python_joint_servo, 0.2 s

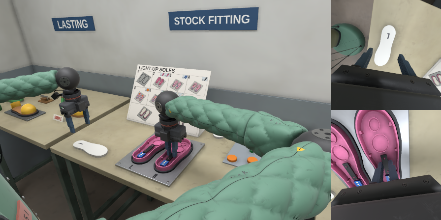R joints 86 10 -94 101 -95 86 -108, 641 201 35, 0 0 -100, 33 -94 0, 15. L joints 109 105 -106 138 88 -95 -34, 417 538 114, 0 0 -100, 92 38 0, 71. Torso joints 595. Base. Camera 191 -419 574, 52 74 -42, 79 -60 -8
right.servo_j([1.503, 0.179, -1.642, 1.766, -1.660, 1.498, -1.889])
right.gripper.move(0.015)
left.servo_j([1.906, 1.833, -1.846, 2.403, 1.542, -1.664, -0.597])
left.gripper.move(0.071)
torso.move(0.595)
base.move(0.000, 0.000, 0.000)

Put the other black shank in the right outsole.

right.servo_j([1.503, 0.179, -1.643, 1.767, -1.660, 1.498, -1.888])
right.gripper.move(0.030)
